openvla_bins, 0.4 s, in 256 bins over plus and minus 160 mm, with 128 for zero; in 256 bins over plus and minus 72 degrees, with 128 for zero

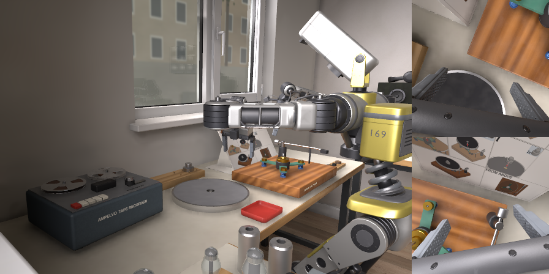R 343 -37 1523, -22 91 36, 22 -31 92, 110. L 135 60 1273, 6 89 45, 85 19 -50, 110. Base. Camera 1172, 1 -98 -19

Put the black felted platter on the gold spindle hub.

77 178 78 121 88 115 255 45 153 119 118 155 136 255 128 128 128
